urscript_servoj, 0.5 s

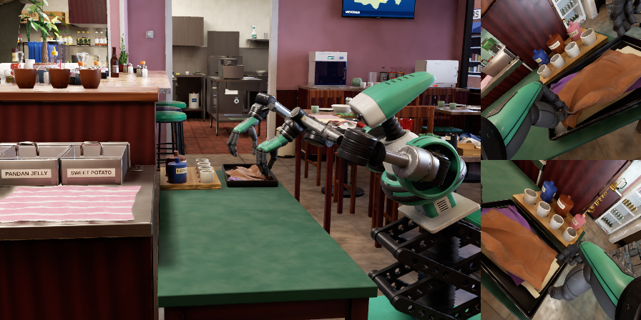R joints 120 57 -64 92 83 -83 22, 663 -253 75, -5 7 -100, 97 24 -3, 62, tips 15 8 125, 21 85 125, 4 85 125, -12 86 121, -27 87 109. L joints 134 21 -86 98 67 -88 79, 620 -35 45, 6 -3 -100, -100 -2 -6, 0, tips 15 -41 124, 22 -51 126, 2 -46 125, -12 -46 121, -28 -49 109. Torso joints 28. Base. Camera 963 1824 432, -13 -97 -18, -99 13 2
servoj([2.0903, 0.9952, -1.1164, 1.6069, 1.4503, -1.4531, 0.3757]) # right
rq_move(91) # right
set_thumb([0.015, 0.008, 0.125]) # right
set_index([0.021, 0.085, 0.125]) # right
set_middle([0.004, 0.085, 0.125]) # right
set_ring([-0.012, 0.086, 0.121]) # right
set_little([-0.027, 0.087, 0.109]) # right
servoj([2.3445, 0.3627, -1.5021, 1.7102, 1.1725, -1.5295, 1.3780]) # left
rq_move(255) # left
set_thumb([0.015, -0.041, 0.124]) # left
set_index([0.022, -0.051, 0.126]) # left
set_middle([0.002, -0.046, 0.125]) # left
set_ring([-0.012, -0.046, 0.121]) # left
set_little([-0.028, -0.049, 0.109]) # left
set_torso([0.028])
set_base([0.000, 0.000, 0.0000])

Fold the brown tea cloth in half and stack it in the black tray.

rq_move(90) # right
set_thumb([0.015, 0.008, 0.124]) # right
set_little([-0.028, 0.087, 0.109]) # right
servoj([2.3367, 0.3539, -1.5095, 1.6871, 1.1614, -1.5267, 1.3812]) # left
set_thumb([0.020, -0.077, 0.104]) # left
set_index([0.018, -0.028, 0.115]) # left
set_middle([0.005, -0.037, 0.120]) # left
set_base([0.000, 0.000, -0.0003])
